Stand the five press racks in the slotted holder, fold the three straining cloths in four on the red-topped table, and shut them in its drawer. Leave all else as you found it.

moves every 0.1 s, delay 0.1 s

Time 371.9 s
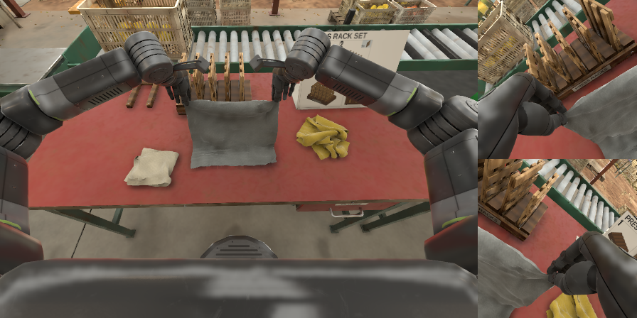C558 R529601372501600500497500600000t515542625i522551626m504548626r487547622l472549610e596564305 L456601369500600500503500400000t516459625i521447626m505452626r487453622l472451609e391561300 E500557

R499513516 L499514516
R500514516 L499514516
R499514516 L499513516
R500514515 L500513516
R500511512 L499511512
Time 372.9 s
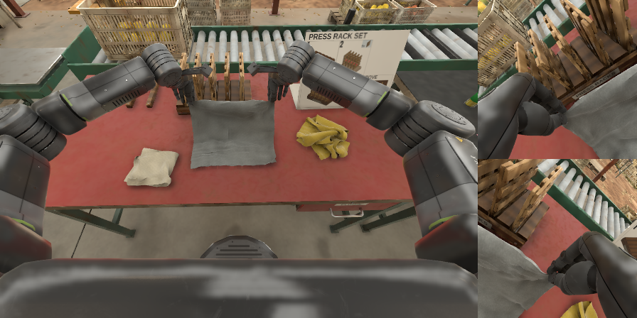C558 R528612385500600500497500600000t515542625i522551626m504548626r487547622l472549610e589568307 L455612382500600500503500400000t516459625i521447626m505452626r487453622l472451609e397566303 E500557

hold
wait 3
R500499494 L500499494501500500500
R500500488502500500500 L501500488502500500500e493498496
R501502482503500501500 L501501482503500500500
R501503478504500501500 L501502478503500500500
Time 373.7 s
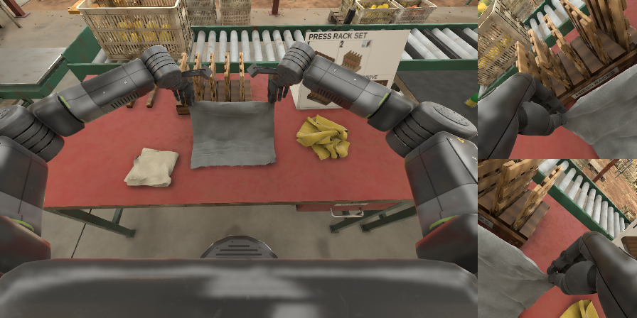C558 R528612382500600501497499600000t515542625i522551626m504548626r487547622l472549610e590569306 L455612379500600501503501400000t516459625i521447626m505452626r487453622l472451609e396566302 E500557

R501505477504500501500e514504490 L501505476503500500500
R501508478503500500500 L501508477504500500500
R501510479503500500500 L501511478504500500500
R501513479503500500500 L501513479503500500500
R501515480503500500500 L501514480503501500500
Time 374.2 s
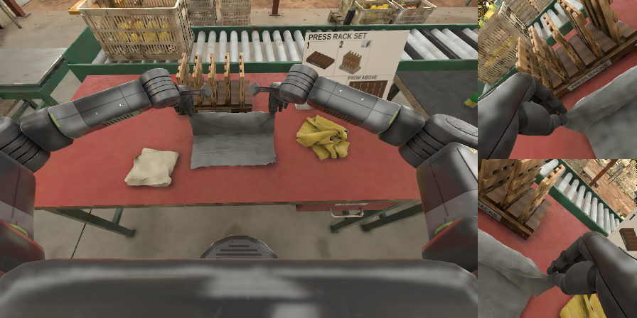C558 R529616372499600508497492600000t515542625i522551626m504548626r487547622l472549610e597572301 L456615369500600508503508400000t516459625i521447626m505452626r487453622l472451609e390568297 E500557

R501515481503500500500 L501516480503501500500
R501515481503500500500 L501516480503500500500
R501516481503500500500 L501516481503500500500
R501516482503500500500 L500516482503500501500
R501516483503500500500 L501516482503500500500
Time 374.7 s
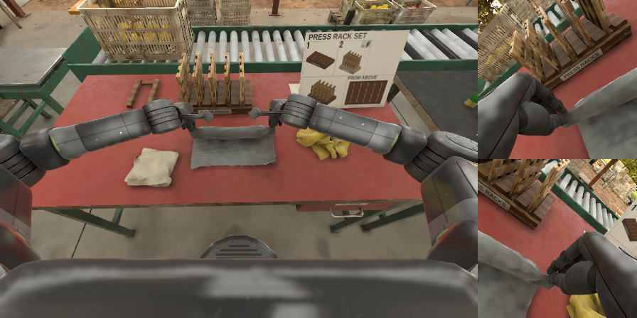C558 R529624363499599513497487599000t515542625i522551626m504548626r487547622l472549610e601578296 L456624360500599514503514401000t516459625i521447626m505452626r487453622l472451609e386574291 E500557

R501516483503500500500 L501516482503500500500
R500517482503500500500e505508491 L501517483503500500500
R501517483503500500500 L500517483503500500500
R501517483503500500500 L500517483e498508493
R501518484 L501517484502500500500e498507494
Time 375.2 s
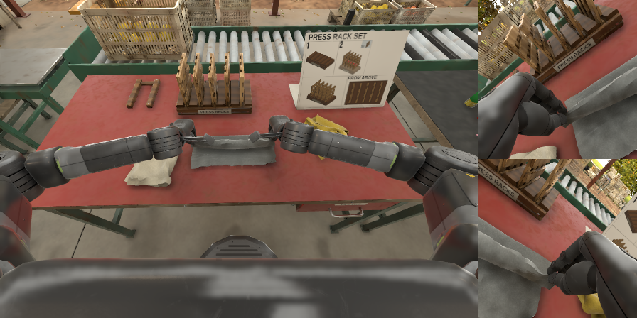C558 R529633355499598518497482598000t515542625i522551626m504548626r487547622l472549610e604583291 L456633352500598519503519402000t516459625i521447626m505452626r487453622l472451609e385579286 E500557

R500517484 L501517484
R500517485 L500518484
R500518485 L500518485
R500514488 L500514488
R500510491 L501510491
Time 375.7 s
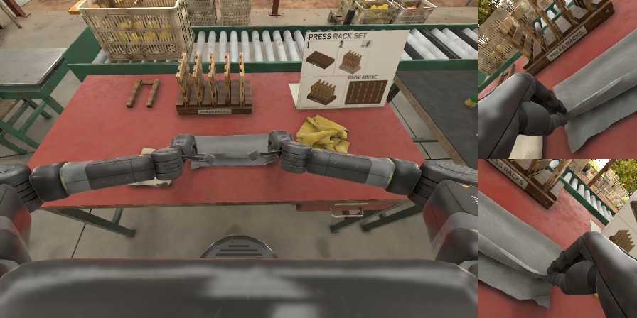C558 R529642347499598520497480598000t515542625i522551626m504548626r487547622l472549610e605588287 L456642344500598520503520402000t516459625i521447626m505452626r487453622l472451609e384583283 E500557

R500505495501500500500 L501505495
hold
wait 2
L500499499
hold
R501499500498500500500t506539476i496476487m501489493r500502500l500502500 L500500500499500500500t505459476i498523488m500511493r500497500l499498500
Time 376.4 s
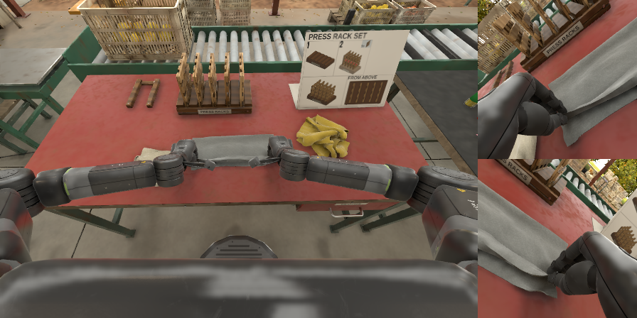C558 R529645345499598520497480598000t515542625i522551626m504548626r487547622l472549610e605590285 L456645342500598520503520402000t516459625i521447626m505452626r487453622l472451609e384585282 E500557

R501499501496500500500t503518491i499496498m500503498r499512501l498509501 L500500501496500500500t502481490i499506496m499497498r500492500l498491501
R501499502494499500500t500490499i499514500m500518500r500521500l499521501 L500499502494500500500t500509498i500486500m499482499r500482501l499479501
R500499502493499500500t500479500i500520500m499522500r499522500l500522500 L500499503493500500500t499520500i500482499m499480500r500481500l500478500
R500499502494500500500t499474501i498520498m500521500r501515499l502515499 L500499502494500500500t499525501i500482499m499483500r501487500
Rt499483501i499512499m500511500l502507499 Lt499517501i500490499m500489500r500490499l501493499
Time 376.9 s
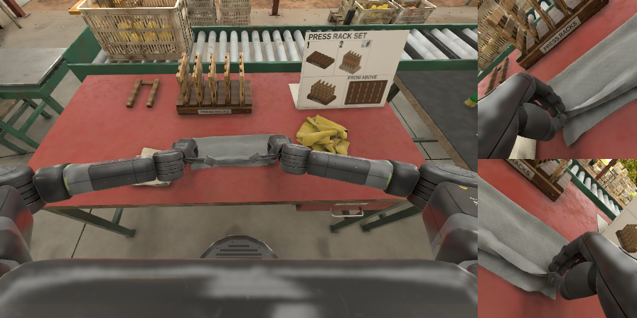C558 R530645346499599513496487599011t516536623i522561626m504563625r487565622l471567611e605588287 L456645342500599513503513401012t516464623i521437626m504438625r487438622l471433610e384584283 E500557

Rt500495500i499504499m500503500l501503499 Lt499506500i500497500r500494500l501497499
Ri500499500r500501500 Lt499500500m500498500
Lt500499500r500498500
Rt500501500 Li500501500l500499500
hold
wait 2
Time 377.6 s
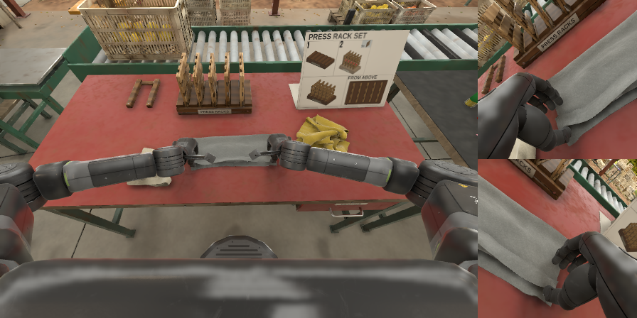C558 R529645346499599510497490599036t515521624i521572625m504572625r487573622l472575609e604588287 L456645342500599510503510401036t515479624i521428625m504428625r487427622l472425609e385583284 E500557

hold
R499499500497500500500 L502499501497499500500
R497500501494499499500e495494509 L504500502494499500500
R495500502489499499500 L506500503490499500500
R495501502487499499500 L507501502487498499500
R495501498489499500500 L507501498489499499500e508495512
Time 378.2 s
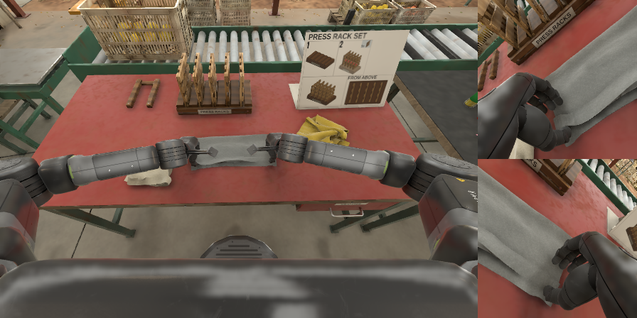C558 R528646346500600499496501600036t515521624i521572625m504572625r487573622l472575609e603586290 L458646343500600500504500400036t515479624i521428625m504428625r487427622l472425609e387583286 E500557

R496501492493499500500 L505501493493499500500
R499500488 L503501488496500500500
R500500486499500500500 L502500486
R501500486 L501500485499500500500
R501500486 L501499486
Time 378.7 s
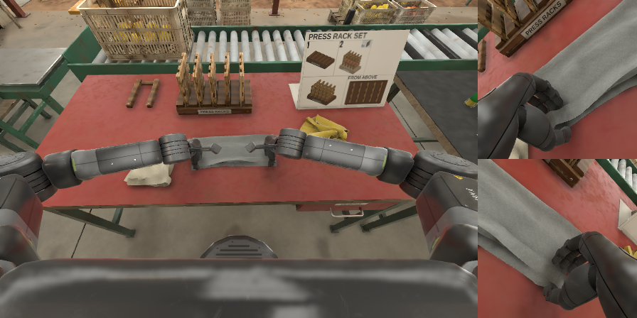C558 R527646341500600490495510599036t515521624i521572625m504572625r487573622l472575609e601586292 L460646338500600490505490401036t515479624i521428625m504428625r487427622l472425609e388582289 E500557

R501500486 L501499486
R501500485 L501500486
R501499486 L501500486
R501499486 L500500486
R501500487e502499498 L500499487
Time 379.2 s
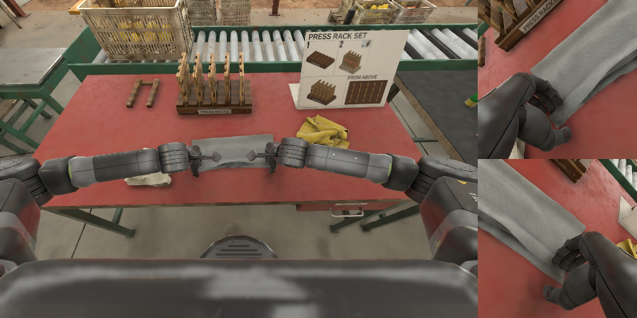C558 R527646334500600490495510599036t515521624i521572625m504572625r487573622l472575609e603587289 L460647331500599490505490401036t515479624i521428625m504428625r487427622l472425609e387583287 E500557

R500499489 L501499488
R500498491 L501498490
R501496491 L501496491
R501493492 L501492492
R500489493 L501489493
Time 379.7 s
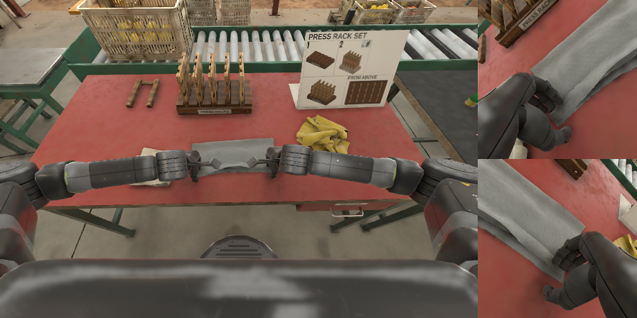C558 R528646329500600490495510599036t515521624i521572625m504572625r487573622l472575609e605587288 L461646326500599490505490401036t515479624i521428625m504428625r487427622l472425609e386584285 E500557

R500489494 L500489495
R500491496 L500491497
R501495498 L500495498
hold
hold
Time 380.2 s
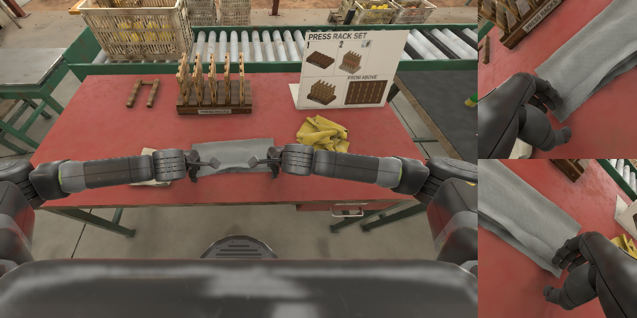C558 R528642327500600490495510599036t515521624i521572625m504572625r487573622l472575609e606586288 L461642324500599490505490401036t515479624i521428625m504428625r487427622l472425609e385583285 E500557

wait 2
R499494504501497500500t500494500i500506500m500506500r500507500l500507500 L500494500502503500500t500506500i500494500m500494500r500494500l500494500e497494501
R498488508503494500500t500488500i500512500m500512500r500512500l501509500 L500488500503507500500t500511500i500488500m500488500r500488500l500490500
R498481514505490500500t500483500i500516500m500516500r500515500l501513500 L501482501505511500500t500516500i500484500m500483500r500485500l501487500
R497479517506486501500t500483500i500517500m500517500r500516500l500513499 L502480501506514499500t500517500i500483500m500483500r500483500l501488499
R496483519505484501500i500511500m500511500 L502484502506515499500i500489500l500492498
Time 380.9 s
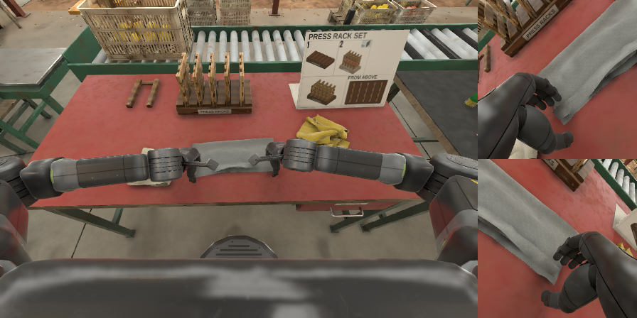C558 R527638331501600494487506599057t515511624i521583625m504583625r487584622l473584609e607583288 L461638325500600494497494400057t515489624i521417625m504417625r487416622l472415609e383579285 E500557

R496490519504483501500l500506498 L503490502504516499500l499494498
R495495520502483501500e502487505 L503495502502517500500
R495497520501483501500e500486507 L504496503501517500500
R495497521500483500500 L505497503501517499500
R494498520500483500500 L506497502500517499500
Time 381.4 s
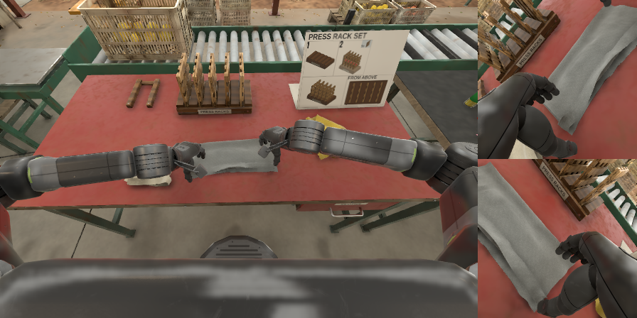C558 R525633341501600500458501591080t515499624i521594625m504594625r487594622l473595607e609576291 L462633326500600500468500405080t515501624i521406625m504406625r487405622l472405607e379574282 E500557

R493497520500483500500 L507497502500517500500
R493497519500483501500 L508497503500517500500
R492497518500483501500 L510498503500517500500
R492498517500483500500 L510498502500517500500e502490508
R491499516501483500500 L511498502500517500500
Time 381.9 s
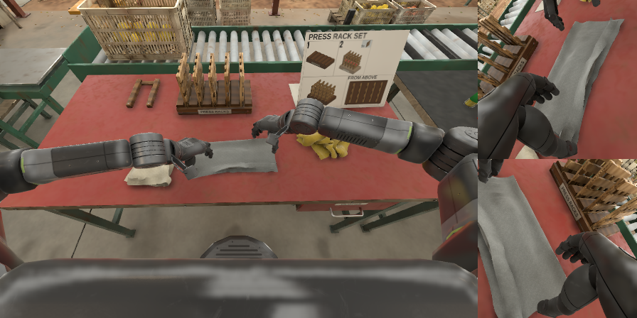C558 R521632351500600499433501574080t515499624i521594625m504594625r487594622l473595607e605572296 L466633328500600500441500419080t515501624i521406625m504406625r487405622l472405607e378570283 E500557

R490498514501483500500 L511498503500517500500
R490499511500483500500 L512498503500517499500
R489498510500483500500 L513498503500517499500
R488499507500483501500 L514498503500517500500
R486499504500483500500 L515499503500517500500
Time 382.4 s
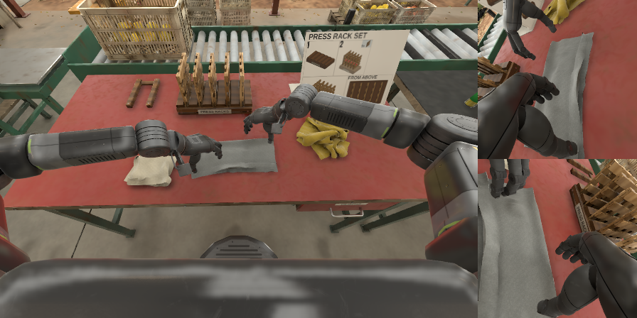C558 R516632359501600499414501551080t515499624i521594625m504594625r487594622l473595607e598570302 L472632329501600500420500441080t515501624i521406625m504406625r487405622l472405607e381566288 E500557

R483502502501483500500 L517501504500518500500
R478504502501482500500 L520502506501518500500
R474507501500483500500e471506512 L523505506501517500500e522498521
R470507501500483500500e466506513 L527508507500517500500
R468509500500483500500e462508512 L529511508500517500500
